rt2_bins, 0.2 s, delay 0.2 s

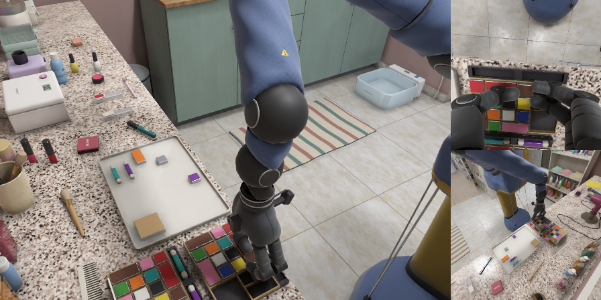R 629 -337 20, -1 -1 -100, 24 97 -1, 18, tips 0 -22 159, 15 19 160, -15 19 161. Base. Camera 966 -56 667, -53 -56 -64, -73 68 0

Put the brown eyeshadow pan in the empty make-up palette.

0 128 128 130 128 128 128 215 128 125 129 128 131 128 128 131 128 128 128 128
